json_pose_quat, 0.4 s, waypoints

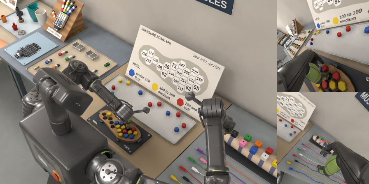R 424 -333 359, -18 3 -98, 98 -2 -18, 38, tips 15 21 124, 24 73 125, 6 73 125, -10 40 66, -21 39 59. L 421 143 37, -1 0 -100, -58 -81 0, 20, tips 15 -22 124, 15 -71 125, 6 -43 71, -10 -40 63, -22 -40 57. Base. Camera -285 -708 1373, 48 51 -71, 70 -71 -4
{"right": {"position": [0.424, -0.333, 0.359], "rotation": [0.075, -0.712, -0.696, 0.055], "gripper": 0.038, "thumb": [0.015, 0.021, 0.124], "index": [0.024, 0.073, 0.125], "middle": [0.006, 0.073, 0.125], "ring": [-0.010, 0.040, 0.066], "little": [-0.021, 0.039, 0.059]}, "left": {"position": [0.421, 0.143, 0.037], "rotation": [0.001, -0.952, 0.307, 0.003], "gripper": 0.020, "thumb": [0.015, -0.022, 0.124], "index": [0.015, -0.071, 0.125], "middle": [0.006, -0.043, 0.071], "ring": [-0.010, -0.040, 0.063], "little": [-0.022, -0.040, 0.057]}, "base": [0.000, 0.000, 0.000]}

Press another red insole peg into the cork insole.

{"right": {"position": [0.423, -0.332, 0.359], "index": [0.023, 0.074, 0.125], "ring": [-0.010, 0.040, 0.065]}, "left": {"position": [0.420, 0.142, 0.050], "rotation": [-0.001, -0.952, 0.306, 0.003], "gripper": 0.019, "middle": [0.006, -0.043, 0.074], "ring": [-0.010, -0.040, 0.065], "little": [-0.021, -0.039, 0.060]}}
